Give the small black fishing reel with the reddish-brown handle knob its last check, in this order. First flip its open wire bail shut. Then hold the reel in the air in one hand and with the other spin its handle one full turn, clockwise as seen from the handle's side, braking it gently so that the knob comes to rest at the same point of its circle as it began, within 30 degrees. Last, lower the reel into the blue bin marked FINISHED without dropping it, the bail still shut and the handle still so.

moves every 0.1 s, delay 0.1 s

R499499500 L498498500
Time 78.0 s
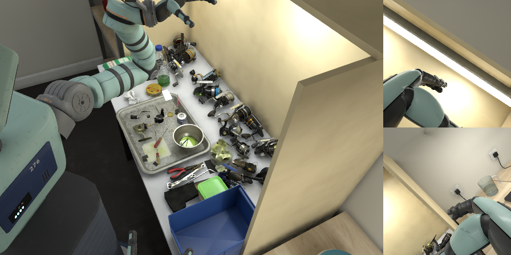C549 R487630298523513596595517475080t513490603i518589604m503590605e410664220 L506592423585505447448521417080t513510603i518411604m503411605e460661459

Lm500501500
Li498500500m500516499
R498498500 Li496500500m500537488
Li496500500m501547468
Li497500500m502537463
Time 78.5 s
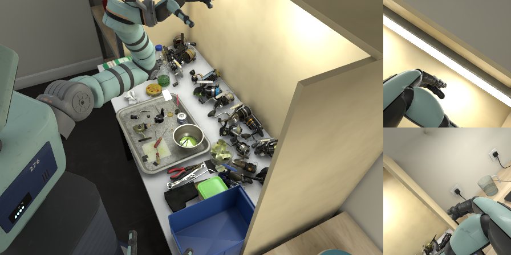C549 R487630298523513596595517475080t513490603i518589604m503590605e410663220 L506592423585505447448521417069t513510603i515411604m504446594e460661460

L499499499m501517472
hold
Lm500502494
Lm500500496
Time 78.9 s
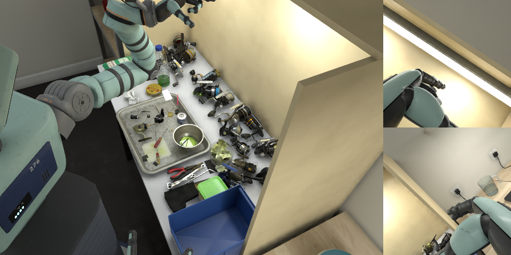C549 R487630298523513596595517475080t513490603i518589604m503590605e410663220 L506592423585505447448521417060t513511603i513411604m505464566e460661459

L501506500505503501500t500494501i500505501
L506519500512508502500t500489501i500511501
L511529501516512503500t500492501i500508501
L513534501519515504500t500494500i500506500e498537482
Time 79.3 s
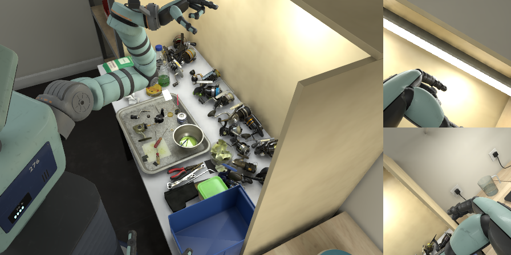C549 R487630298523513596595517475080t513490603i518589604m503590605e410663220 L509600422579516440439531428047t513502605i513420605m505463563e460671456

L514538501522516505500t500496501i500504501e496533483
L515540500523516505500t500490501i500511501m501500498e494527486
L516543500524517506500t500499500i499500500m501500500e493522489
L516545501525518506500e493516493
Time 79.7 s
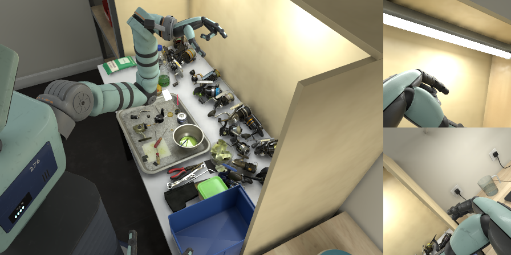C549 R487630298523513596595517475080t513490603i518589604m503590605e410663220 L516619422560543433421545459037t513495605i513428606m505463562e457684449

L517548501526518506500m500500501e493512495
L517549501527518506500e496507497
L517550501527519506500e498504498
L517551502526519506500e500502499
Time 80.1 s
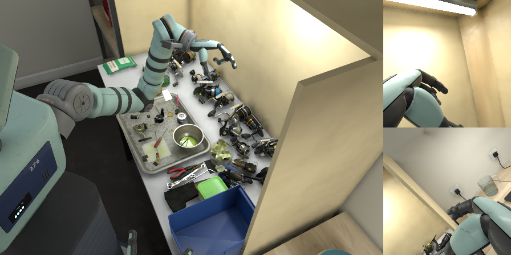C549 R487630298523513596595517475080t513490603i518589604m503590605e410663220 L523643423537573442411546501043t513499605i512423605m505463563e455688448

L517551502526518506500e503500498
L516551502526518505500e505499497
L515550502525518505500e507499495
L515549502525517505500e509499493
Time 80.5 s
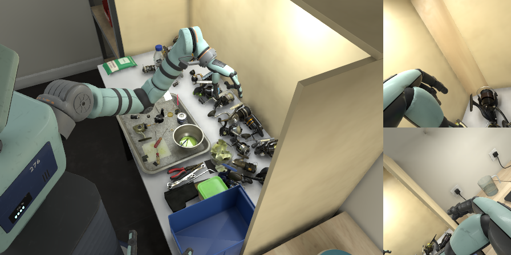C549 R487630298523513596595517475080t513490603i518589604m503590605e410663220 L530667425516593466414530541043t513499605i512423605m505463563e456688446

L514547502523516505500e510500491
L512544502521514504500e510502489
L511541502520513504500e509503488
L510538502518512504500e509503487
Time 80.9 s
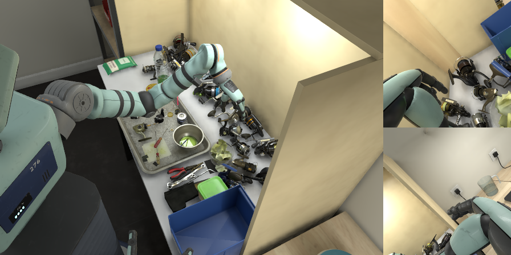C549 R487630298523513596595517475080t513490603i518589604m503590605e410663220 L536688427505600496425506566043t513499605i512423605m505463563e460689442

L508533502515511503500e508503488
L507527502513509502500e507503489
L504517501509506501500e505502492
Le503501495
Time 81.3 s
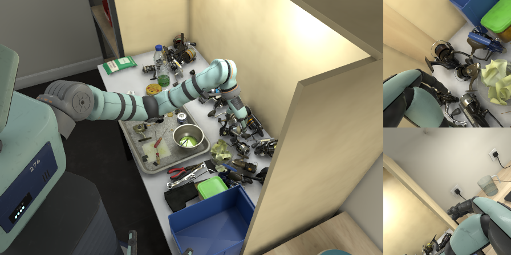C549 R487630298523513596595517475080t513490603i518589604m503590605e410663220 L539701429502599514435490576043t513499605i512423605m505463563e463690438

L499499500501500500500
hold
hold
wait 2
L498496499
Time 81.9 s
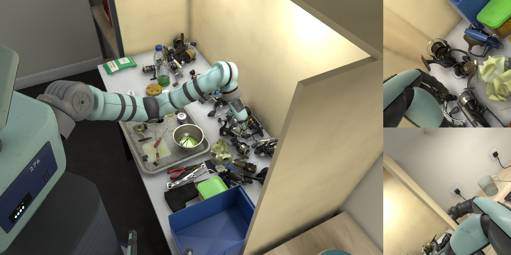C549 R487630298523513596595517475080t513490603i518589604m503590605e410663220 L539701429501599515435489575043t513499605i512423605m505463563e463690438

hold
hold
hold
L501511502
L502523504
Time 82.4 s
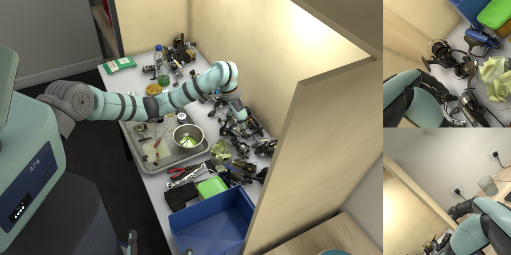C549 R487630298523513596595517475080t513490603i518589604m503590605e410663220 L539701429502599515435489575043t513499605i512423605m505463563e462691437

L501526504
L500525504500500499500
L499519503
L498513502
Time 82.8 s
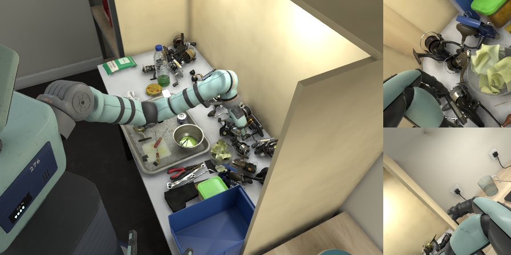C549 R487630298523513596595517475080t513490603i518589604m503590605e410663220 L540713431502599515435490576043t513499605i512423605m505463563e460695435

L499506501
hold
hold
hold
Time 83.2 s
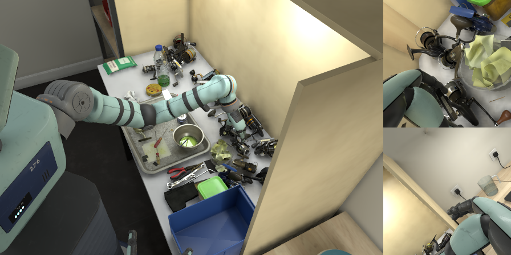C549 R487630298523513596595517475080t513490603i518589604m503590605e410663220 L540716431502599515435490576043t513499605i512423605m505463563e459695434

Lt500496500i500504500
hold
Lt500496500i500504500
Lt500497500i500504500
Lt500497500i500505500
Lt500497500
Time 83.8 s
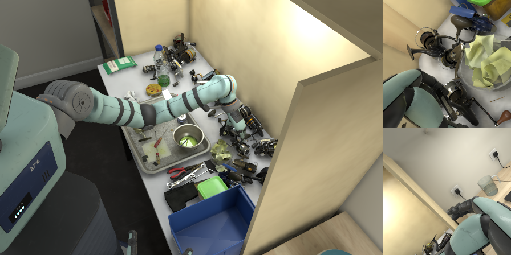C549 R487630298523513596595517475080t513490603i518589604m503590605e410663220 L540716431502599515435490576036t513494605i512428605m505463563e459695434

Lt500497500i500505500
Lt500497500i500505500
Lt500497500i500505500
Lt500496500i500505500
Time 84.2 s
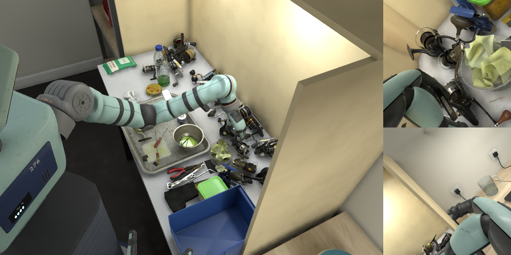C549 R487630298523513596595517475080t513490603i518589604m503590605e410663220 L540716431502599515435490576029t513491605i512434605m505463563e459695434

Lt500496500i500505500
Lt500496500i500505500
Lt500496500i500506500
Lt500499500i500501500
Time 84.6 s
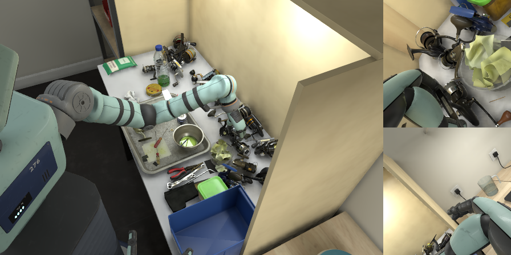C549 R487630298523513596595517475080t513490603i518589604m503590605e410663220 L540716431502599515435490576023t513487605i512439605m505463563e459695434

Lt500494499i501506499m500500499
Lt501488498i502511497m500500497
Lt501483497i502516496
Lm500500497
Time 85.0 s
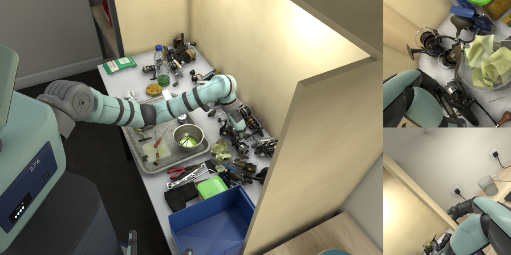C549 R487630298523513596595517475080t513490603i518589604m503590605e410663220 L540716431502599515435490575018t513485604i514444604m505463561e459695434

Lt501483496m500500497
hold
Lm500500497
L499497499t501485497
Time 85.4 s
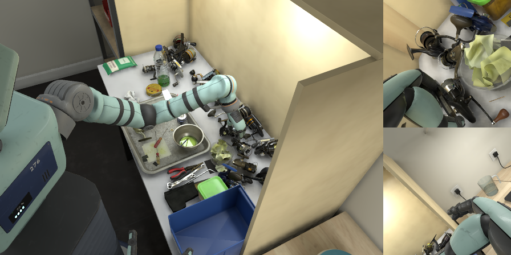C549 R487630298523513596595517475080t513490603i518589604m503590605e410663220 L540716431502599515435490575015t513482604i514447604m506463558e459695434

hold
Lm500500498
hold
hold
Lt502485497m500499498
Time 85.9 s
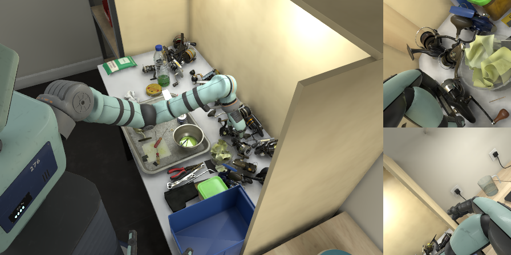C549 R487630298523513596595517475080t513490603i518589604m503590605e410663220 L540716431502599515435490575015t513483604i514447604m506463554e459695434

L498497500
Le503501496
hold
hold
R503502505510495510500t500502501i500498501m500497500 L499493499t502481496i502512497
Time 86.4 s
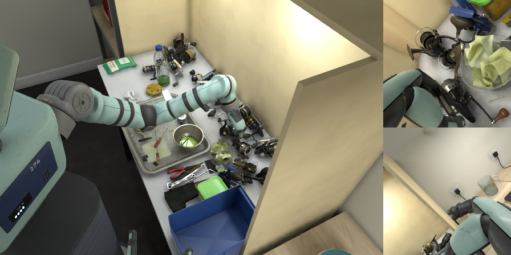C549 R487630298523513596595517475080t513490603i518589604m503590605e410663220 L540716431502599515435490575015t513483604i514447604m506462553e460696434

R508506512519490520500t500508501i500492501m500492500 L499488499t502477494i502516495
R510507515524488525500t500511501i500489501m500488500 L500479499t502476493i502517494
R510507516525488528500t500512500i500488500m500488500 L499469500
R510508518526487530500t500503500i500499500m500499500 L498458500t502478493
